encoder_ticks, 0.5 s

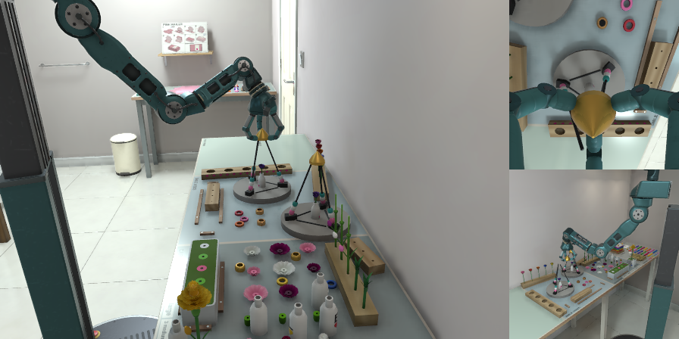R joints -4 33 86 -27 -91 -140, 586 -8 231, -2 3 -100, -73 69 4, 40, tips 0 -29 135, 24 14 135, -24 14 135. Torso joints 800. Base. Camera 115 -1187 620, 33 87 -36, 93 -36 -3
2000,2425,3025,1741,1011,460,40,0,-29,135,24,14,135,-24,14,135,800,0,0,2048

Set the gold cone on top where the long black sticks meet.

1893,2513,2927,1672,981,553,40,0,-29,136,24,14,135,-24,14,135,800,0,0,2048
